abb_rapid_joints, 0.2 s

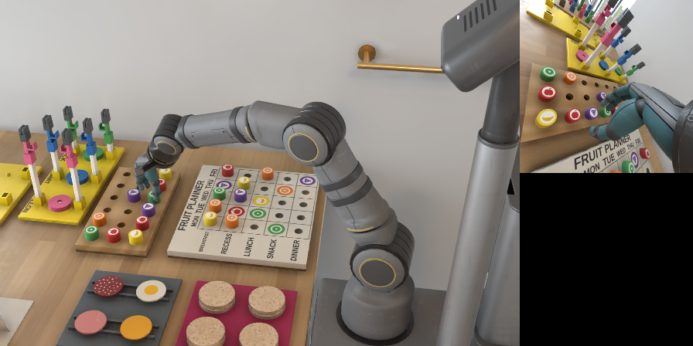R joints 9 24 -11 89 -20 36 40, 560 -197 116, 0 0 -100, 71 -71 0, 41, tips 13 13 105, 20 66 106, 5 66 105. Torso joints 506. Base. Camera 119 970 984, 14 -82 -56, -99 -16 -1
MoveAbsJ [9.2,24.3,-10.7,88.7,-19.9,35.6,40.2], vmax, fine, tool0;
g_MoveTo 40.6;
Set_thumb [12.6,12.9,104.7];
Set_index [20.0,65.9,105.7];
Set_middle [5.3,66.3,105.2];
Set_torso [506.0];
Set_base [0.0,0.0,0.0];

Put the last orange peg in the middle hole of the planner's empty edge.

MoveAbsJ [9.0,26.6,-10.4,85.4,-19.5,36.7,40.3], vmax, fine, tool0;
g_MoveTo 41.3;
Set_thumb [12.7,12.6,104.7];
Set_middle [5.2,66.7,105.1];
Set_base [0.0,0.2,0.0];
